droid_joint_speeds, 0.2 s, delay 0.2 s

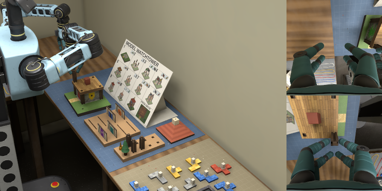R joints 101 -12 -99 86 -76 79 93, 316 153 156, -3 0 -100, -100 -5 3, 20, tips 19 -18 130, 19 19 130, -19 10 127, -19 -10 127. L joints 120 91 -113 136 -85 95 -42, 329 320 190, 0 0 -100, 5 -100 0, 50, tips 19 33 131, 19 -33 131, -19 -33 131, -19 33 131. Torso joints 692. Base. Camera -178 -1845 1305, 34 77 -54, 91 -41 0

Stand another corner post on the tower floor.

[0.12, 0.04, 0.14, 0.02, 0.10, 0.13, -0.01, 0.79, 0.000, -0.008, 0.005, 0.000, 0.003, 0.005, 0.000, 0.008, 0.004, 0.000, -0.008, 0.005, 0.00, 0.00, 0.00, 0.00, 0.00, 0.00, 0.00, 0.55, 0.000, 0.000, 0.000, 0.000, 0.000, 0.000, 0.000, 0.000, 0.000, 0.000, 0.000, 0.000, 0.000, 0.000, 0.000, 0.00]
